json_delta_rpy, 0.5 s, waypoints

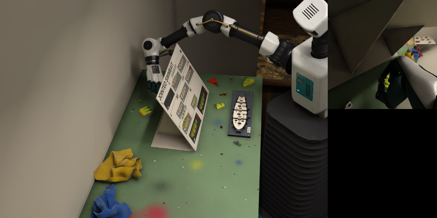R 510 -510 57, 21 1 -98, 24 97 6, 3, tips 17 32 106, 18 57 108, 6 44 68, -10 41 61, -22 40 55. Base. Camera 1288 855 1226, -40 -67 -63, -83 55 -5

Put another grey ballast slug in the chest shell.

{"arm": {"position": {"x": -60.8, "y": -88.1, "z": 42.8}, "rotation": {"roll": -3.8, "pitch": -11.5, "yaw": 7.5}, "grip": 0.00, "thumb": {"thumb_x": 0.0, "thumb_y": 3.0, "thumb_z": -1.0}, "index": {"index_x": 1.0, "index_y": -4.0, "index_z": -1.0}, "middle": {"middle_x": 0.0, "middle_y": 0.0, "middle_z": -1.0}, "ring": {"ring_x": -1.0, "ring_y": 1.0, "ring_z": -2.0}, "little": {"little_x": 1.0, "little_y": 0.0, "little_z": -1.0}}}
